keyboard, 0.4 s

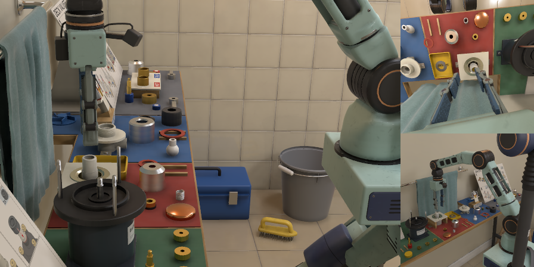R -187 384 1018, 0 100 0, 24 0 -97, 46. Base. Camera 521, 1 36 93, 100 -3 0

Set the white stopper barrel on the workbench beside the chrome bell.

> d2 f26 s21 e8
